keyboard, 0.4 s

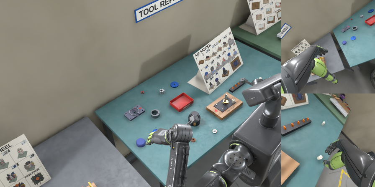R 615 1349 1286, 0 100 0, 69 -1 73, 26, tips 15 26 124, 23 68 126, 7 67 125, -10 41 66, -21 39 60. L 3 1018 722, 0 100 0, 71 0 -71, 96, tips 15 12 123, 21 -106 124, 4 -106 125, -13 -107 122, -28 -104 102. Base. Camera 2266, -7 69 72, 100 10 0

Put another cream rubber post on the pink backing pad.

R> a2 f2 w2 thumb 0 -2 0 index 0 2 -1 middle 0 2 0
